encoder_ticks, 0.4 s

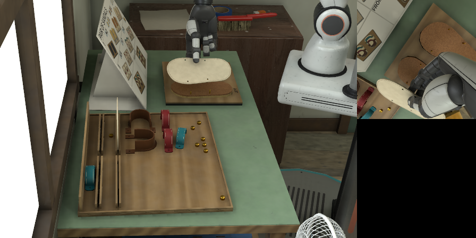R joints -6 11 120 11 68 39, 470 206 133, -29 83 -47, 18 -43 -88, 0, tips 21 55 176, 34 75 178, 9 75 178, -15 61 79, -31 60 72. Torso joints 533. Base. Camera 86 1765 923, 23 -81 -54, -96 -29 4
1985,2170,3413,2169,2822,2492,0,21,55,176,34,75,178,9,75,178,-15,61,79,-31,60,72,533,0,0,2048

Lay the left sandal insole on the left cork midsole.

2056,2211,3451,2209,2775,2422,0,22,63,174,33,72,177,8,71,175,-15,61,79,-30,59,72,533,0,0,2048
